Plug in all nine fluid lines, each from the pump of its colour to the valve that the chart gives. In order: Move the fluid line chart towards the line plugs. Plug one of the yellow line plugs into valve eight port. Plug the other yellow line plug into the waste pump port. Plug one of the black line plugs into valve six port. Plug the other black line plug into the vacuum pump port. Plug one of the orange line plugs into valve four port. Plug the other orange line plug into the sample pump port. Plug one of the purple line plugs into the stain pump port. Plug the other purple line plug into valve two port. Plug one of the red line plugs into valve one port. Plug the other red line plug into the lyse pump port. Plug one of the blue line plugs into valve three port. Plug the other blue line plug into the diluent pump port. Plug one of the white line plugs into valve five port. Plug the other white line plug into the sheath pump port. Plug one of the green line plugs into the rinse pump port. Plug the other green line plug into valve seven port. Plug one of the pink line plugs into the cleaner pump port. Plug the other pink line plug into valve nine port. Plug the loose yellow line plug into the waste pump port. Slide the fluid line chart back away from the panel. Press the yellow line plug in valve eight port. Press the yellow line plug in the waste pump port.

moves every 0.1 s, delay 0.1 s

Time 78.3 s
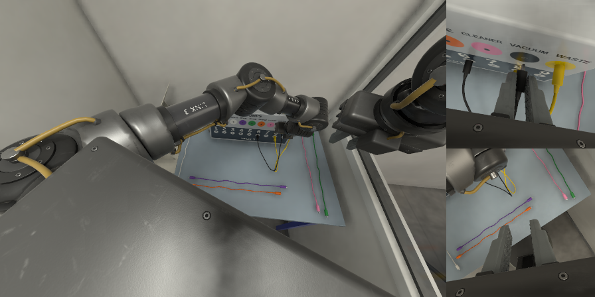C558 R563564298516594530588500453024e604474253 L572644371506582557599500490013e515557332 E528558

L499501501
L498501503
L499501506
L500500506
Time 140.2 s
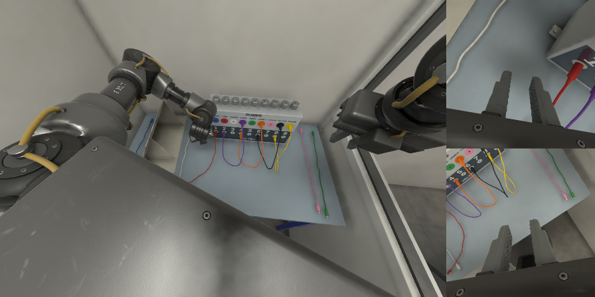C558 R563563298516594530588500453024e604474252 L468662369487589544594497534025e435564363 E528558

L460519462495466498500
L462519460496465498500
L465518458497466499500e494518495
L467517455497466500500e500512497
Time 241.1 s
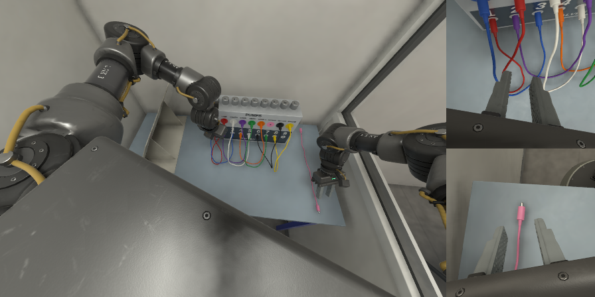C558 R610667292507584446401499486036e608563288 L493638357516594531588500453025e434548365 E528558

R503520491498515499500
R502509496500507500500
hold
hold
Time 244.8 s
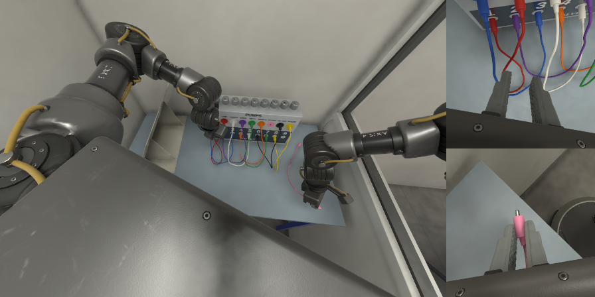C558 R587647282535589471441497419012e604542292 L493638357516594531588500453025e434548365 E528558

R467467526499466500500e443459516
R476476541499466499500e450468510
R482483552499466498500e462478506
R488490559500467498500e474488504
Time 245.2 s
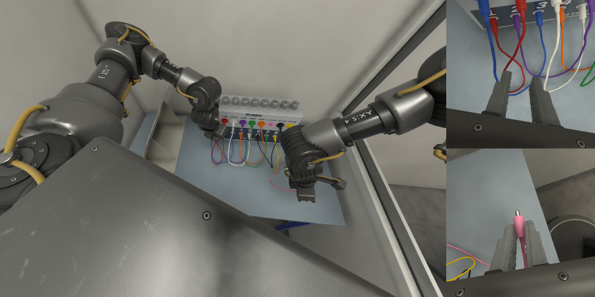C558 R575634290544589489484496401012e584527299 L493638357516594531588500453025e435548364 E528558

R491494560502468499500e487495502
R493496560503469499500
R493497560503469499500
R492498560503469499500e504507501
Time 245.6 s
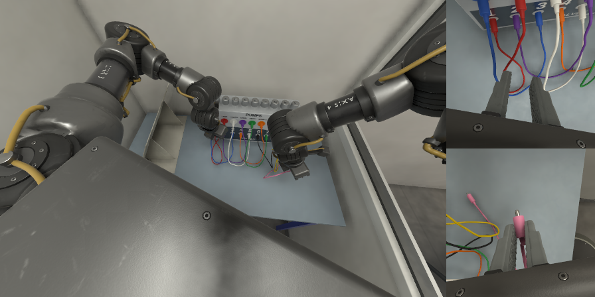C558 R570631313546588510528496404012e576524300 L493638357516594531588500453025e435548364 E528558

R492500558503469499500e513511500
R492503556504470499500e516516500
R492505555504470499500e521521499
R492508552504471499500e526528498
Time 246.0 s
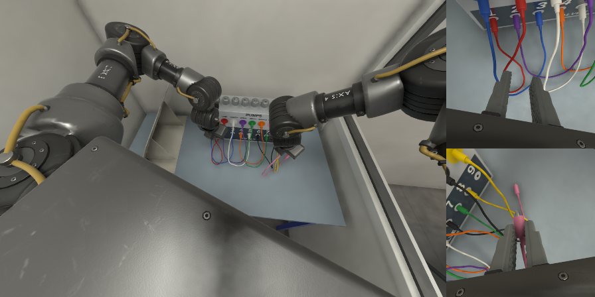C558 R567631336539587531565498424012e579527300 L493639357516594531588500453025e435548364 E528558

R492511550504471499500e523527498
R491515547504472499500e520525496
R491517544504473500500e519526496
R491521540504474500500e516527496
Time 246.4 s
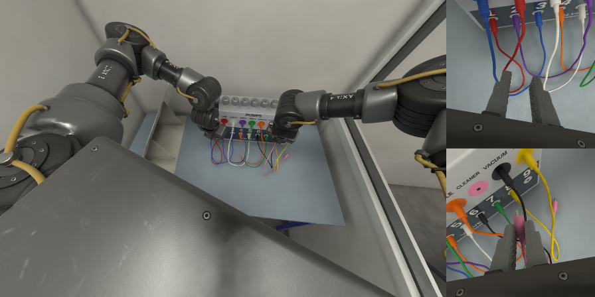C558 R562635356525584547589499454012e586537300 L493639357516594531588500453025e434548364 E528558

R493522536504476500500e514527496 Le500501500
R496519526503481500500e512523497
R499513516502488501500e511518496
R500506506501494501500e508509497
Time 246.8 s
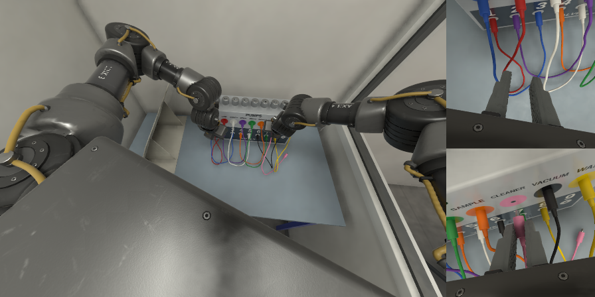C558 R559642370509582556599499485012e590547298 L493639357516594531588500453025e434549364 E528558

hold
R500501499
hold
hold
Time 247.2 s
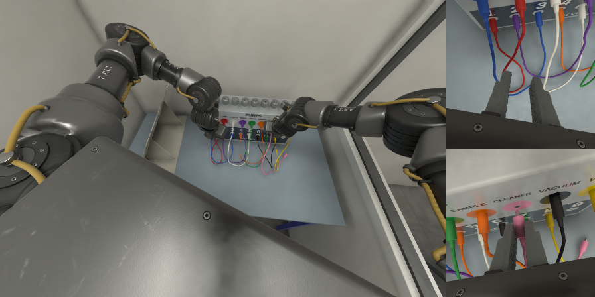C558 R559644372506582557600500490012e592549298 L493639357516594531588500453025e434549364 E528558

hold
hold
R501500499
hold
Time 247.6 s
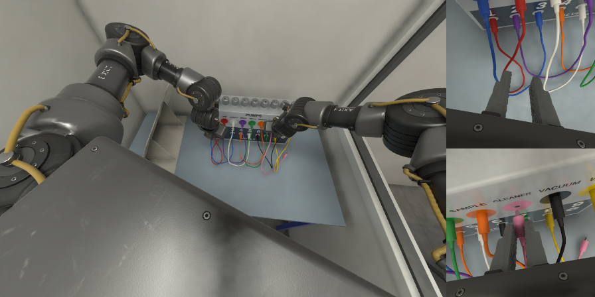C558 R559644372506582557599500490012e592549298 L493639357516594531588500453025e434549364 E528558

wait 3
R500500500
R501500502
R501500504
R501500505
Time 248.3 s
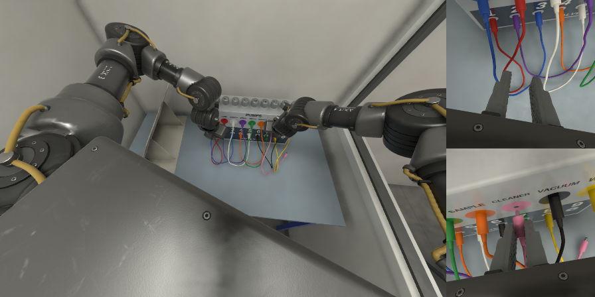C558 R560644372506582557599500490012e592549298 L493639357516594531588500453025e434549364 E528558

R500500505
R500500506
R501500507
R501500508
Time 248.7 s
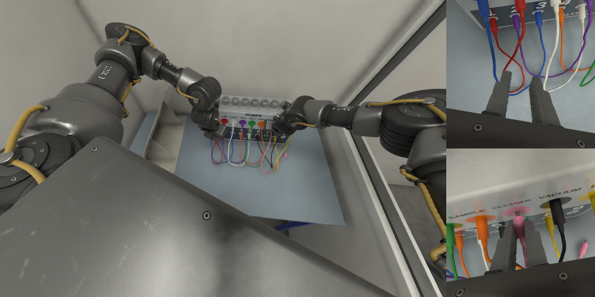C558 R560644374506582557599500490012e591550299 L493638357516594531588500453025e435549365 E528558

R501500510
R501500511
R501500512
R502500514
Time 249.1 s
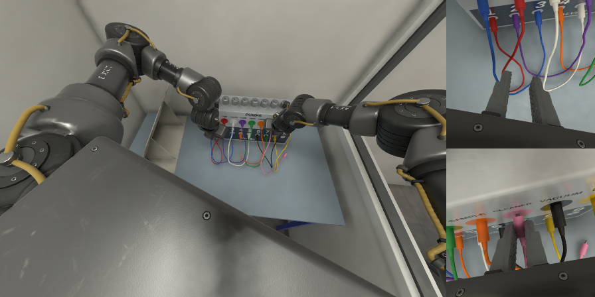C558 R560644376506583556599500490012e590551300 L493638357516594531588500453025e435549365 E528558

R502500514
R502500513
hold
R500503504500500500500
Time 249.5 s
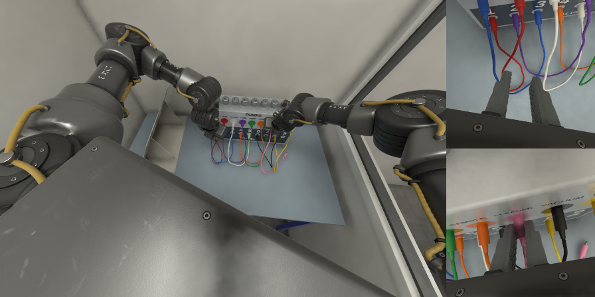C558 R560644377506583555600500490012e589551301 L493638358516594531588500453025e435549366 E528558

hold
hold
hold
hold
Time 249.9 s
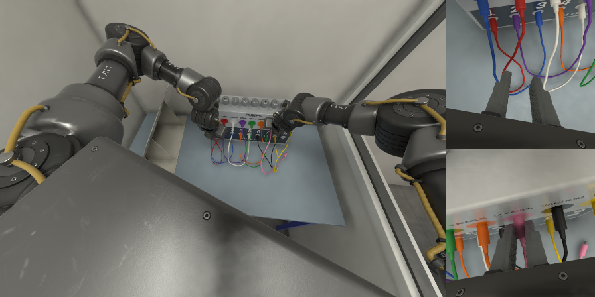C558 R560644376506584555599500490012e589551299 L493638357516594531588500453025e435549365 E528558

hold
R500502504
R500501500
R500500497
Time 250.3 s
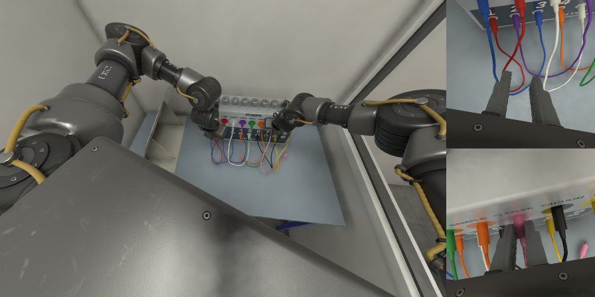C558 R560644376506583555599500490012e589551299 L493638357516594531588500453025e434549365 E528558

R500499497
hold
R501499497
hold
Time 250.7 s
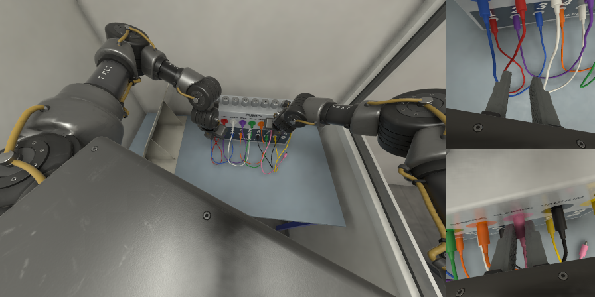C558 R560644375505583555600500490012e590550298 L493639357516594531588500453025e434549364 E528558

hold
R501499500
R501499503
R502499506
R501500507
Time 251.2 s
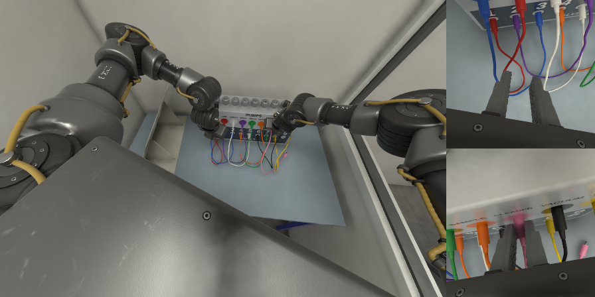C558 R560644376505584555600500490012e590550299 L493639357516594531588500453025e435549365 E528558

R502500508
R502500507
R501500504
R501500502
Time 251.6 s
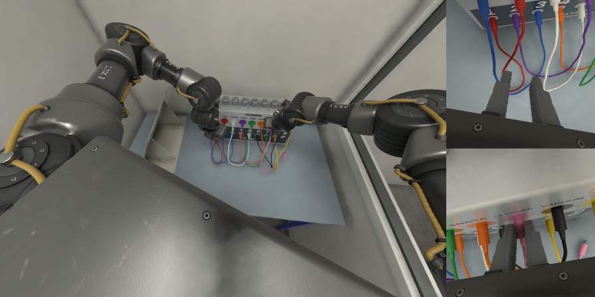C558 R560644377505584554600500490012e589551300 L493638357516594531588500453025e435549365 E528558

hold
hold
R501500502
hold
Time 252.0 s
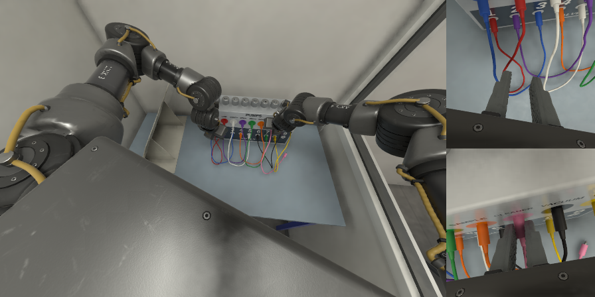C558 R560644376505584554600500490012e590551299 L493639357516594531588500453025e435549365 E528558

hold
R500500501500500500500
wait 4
R500500500
hold
hold
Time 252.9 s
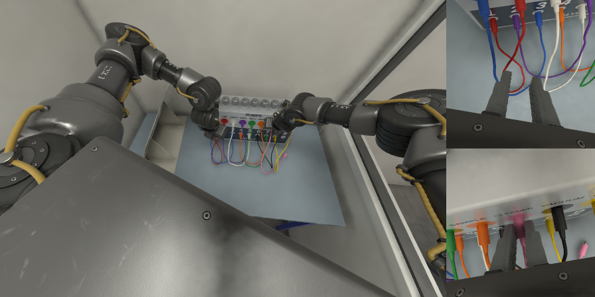C558 R560644376505584554600500490012e590550299 L493639357516594531588500453025e434549364 E528558

hold
R500500500500500500513
hold
hold
hold
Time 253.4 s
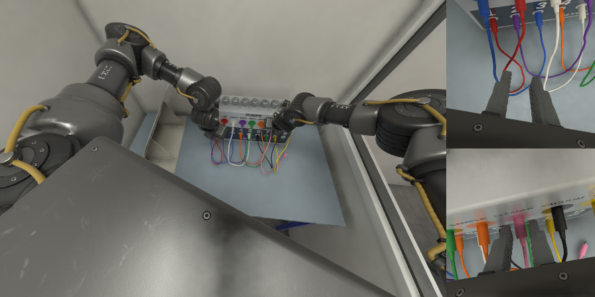C558 R560644376505584554600500490025e590550299 L493639357516594531588500453025e435549364 E528558

R500498498
R500491494
R502483490501501500500
R508475484502503500500
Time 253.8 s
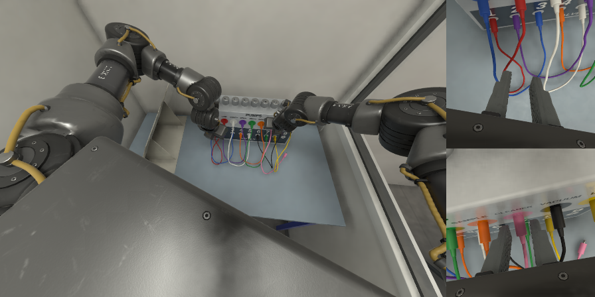C558 R560642374506584555600500490025e590549298 L493639357516594531588500453025e434549364 E528558

R517471479503506500500
R529472473504511499500
R538478470505515499500
R542489470506517499500e524488487
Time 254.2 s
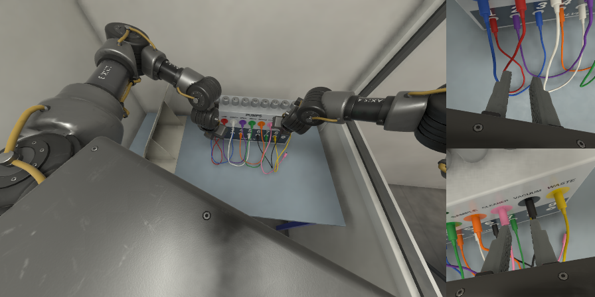C558 R568631366512581558598500480025e599541295 L493639357516594531588500453025e435549364 E528558

R542500472506518498500e518498490
R539510475505518497500e511508494
R535521476505518497500e506519498
R532533478505518497500
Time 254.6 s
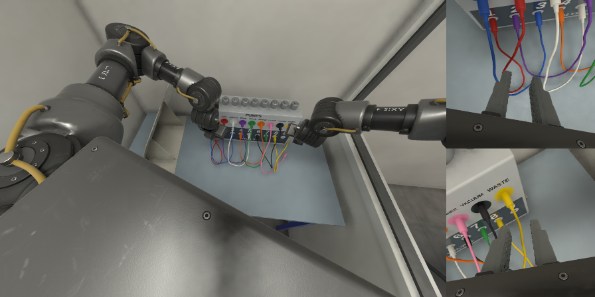C558 R584632355528576559590500457025e607540291 L493639357516594531588500453025e434549365 E528558

R527546480504517497500
R519556486504514497500e493556500
R511563491503511497500e489564497
R502568496502508498500e484563496
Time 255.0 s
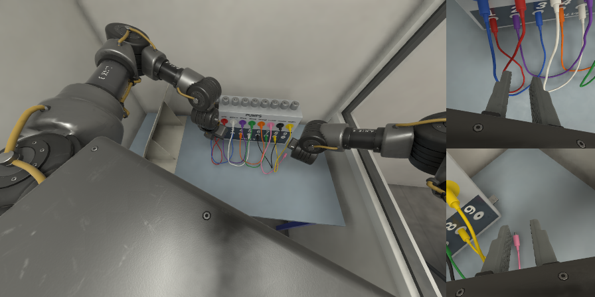C558 R593651348543571556579500439025e607554290 L493639357516594531588500453025e434549364 E528558

R497563501501505499500e483555494
R495551503e484543494
R497533503
R498516503
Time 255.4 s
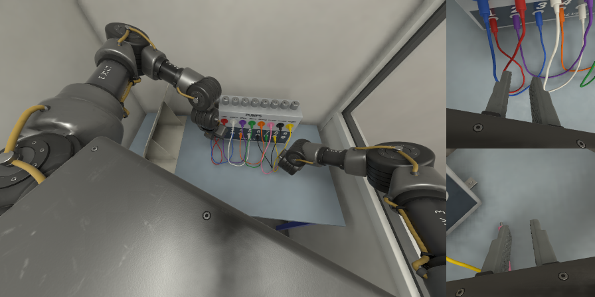C558 R593673348547570554575500434025e601577288 L493639357516594531588500453025e434549364 E528558

hold
hold
hold
hold
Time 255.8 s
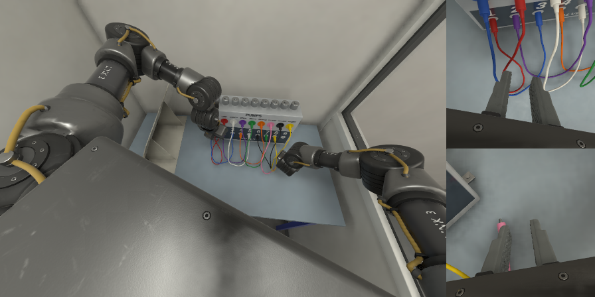C558 R592676349547570554575500434025e599580288 L493639357516594531588500453025e434549364 E528558

hold
R496501504500499500496
R493502508e494505501
R491502511500499500500e493507500
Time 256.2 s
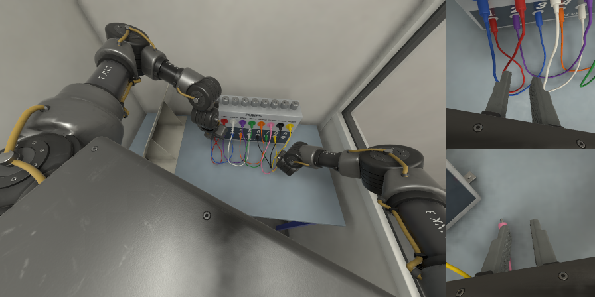C558 R592676350547570554576500435025e599579288 L493639357516594531588500453025e434549364 E528558

R491501511500499500500e494507500
R491501511
R491503510500498500500
R496506509
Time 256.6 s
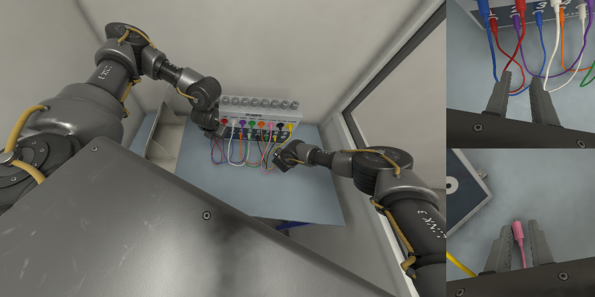C558 R588677354546570555577500436021e595582289 L493639357516594531588500453025e434549364 E528558

R501510507
R503512505
R503512503
R502509501
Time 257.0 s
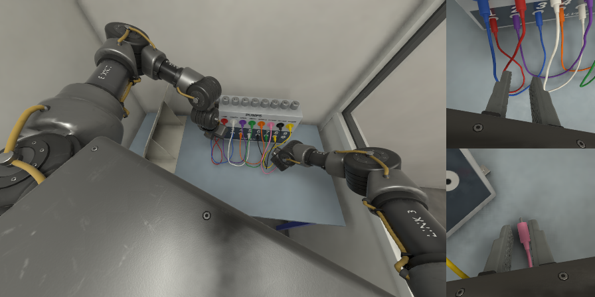C558 R588681357546570555577500437021e592584289 L493638357516594531588500453025e435549364 E528558

R501507500
Re501505497
hold
hold
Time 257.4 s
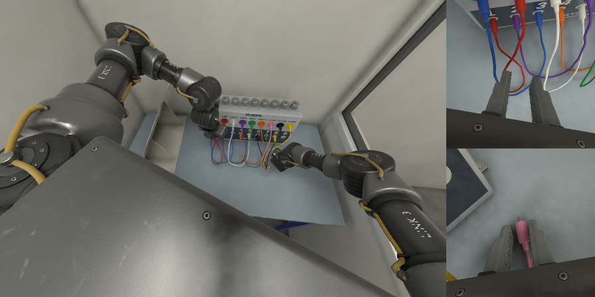C558 R589683357546570555577500437021e591586288 L493639357516594531588500453025e435549364 E528558

R500500499500500500492
hold
hold
hold
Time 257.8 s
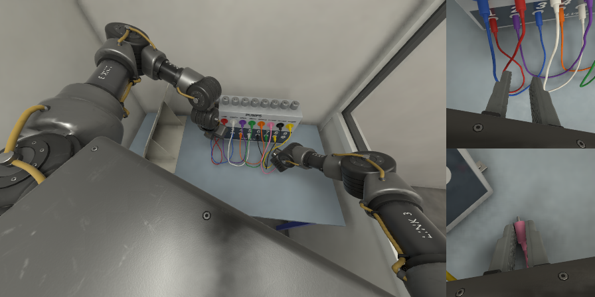C558 R589683357546570555577500437014e591587288 L493639357516594531588500453025e434549364 E528558

R500500500
R500502500
R500503500
R499504499
R499504500
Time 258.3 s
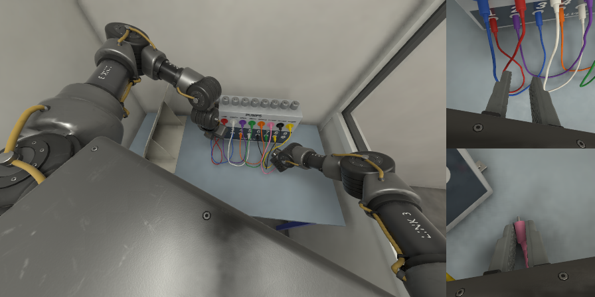C558 R589684357546570555577500437014e591587288 L493639357516594531588500453025e434549364 E528558

R500503500
hold
R500501500500500500493
R500501500500500500493
